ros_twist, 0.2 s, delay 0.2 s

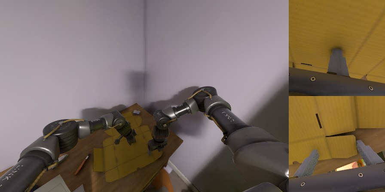R 434 -182 878, -1 5 -100, 15 -99 -5, 87. L 553 -56 857, 5 -29 -96, 99 16 1, 0. Base. Camera 149 -23 1548, 79 -22 -57, -26 -97 0

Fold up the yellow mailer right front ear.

right_twist: {linear: {x: -0.008, y: 0.037, z: 0.059}, angular: {x: 0.21, y: 0.02, z: 0.03}}
right_gripper: {position: 0.085}
left_twist: {linear: {x: 0.000, y: 0.000, z: 0.000}, angular: {x: 0.00, y: 0.00, z: 0.00}}
left_gripper: {position: 0.000}
cmd_vel: {linear: {x: 0.000, y: 0.000}, angular: {z: 0.00}}
